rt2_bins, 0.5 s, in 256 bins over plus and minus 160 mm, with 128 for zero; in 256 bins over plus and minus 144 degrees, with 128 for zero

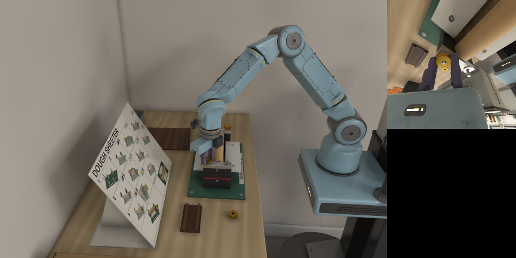R 554 179 126, 0 -1 -100, -61 -79 1, 27. Base. Camera 521 1126 783, 8 -86 -50, -100 -9 -1

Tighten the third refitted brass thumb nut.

0 124 138 129 128 128 76 188 128 128 128
